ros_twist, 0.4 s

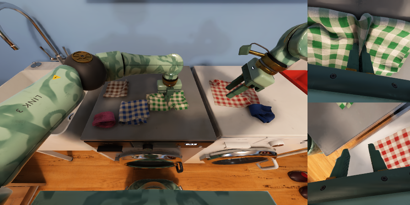R 467 -312 996, 11 28 -95, 93 -37 0, 39. L 535 -73 864, -1 -1 -100, 7 -100 1, 3. Base. Head 0 52. Camera 170 0 1296, 62 0 -78, 0 -100 0

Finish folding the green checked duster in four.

right_twist: {linear: {x: 0.000, y: 0.000, z: 0.000}, angular: {x: 0.00, y: 0.00, z: 0.00}}
right_gripper: {position: 0.039}
left_twist: {linear: {x: 0.001, y: 0.015, z: 0.086}, angular: {x: 0.00, y: 0.00, z: 0.00}}
left_gripper: {position: 0.003}
cmd_vel: {linear: {x: 0.000, y: 0.000}, angular: {z: 0.000}}
head: {pan: 0.00, tilt: 0.00}
